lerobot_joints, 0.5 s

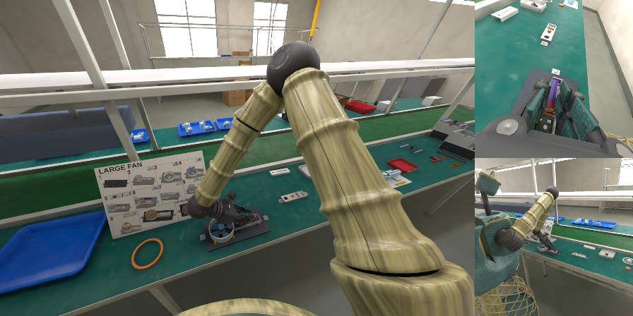R joints 124 1 38 125 -78 -84 2, 531 -129 62, 12 -78 -62, -99 -15 -1, 17. Torso joints 542. Head -10 36. Camera 136 -16 657, 80 -15 -58, -18 -98 0
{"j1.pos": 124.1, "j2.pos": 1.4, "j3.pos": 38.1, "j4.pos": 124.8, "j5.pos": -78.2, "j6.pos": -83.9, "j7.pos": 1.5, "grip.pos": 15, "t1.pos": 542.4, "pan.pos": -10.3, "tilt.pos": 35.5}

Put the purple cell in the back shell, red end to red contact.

{"j1.pos": 124.5, "j2.pos": 1.4, "j3.pos": 38.1, "j4.pos": 124.9, "j5.pos": -78.0, "j6.pos": -83.8, "j7.pos": 1.2, "grip.pos": 9, "t1.pos": 542.2, "pan.pos": -10.2, "tilt.pos": 35.5}
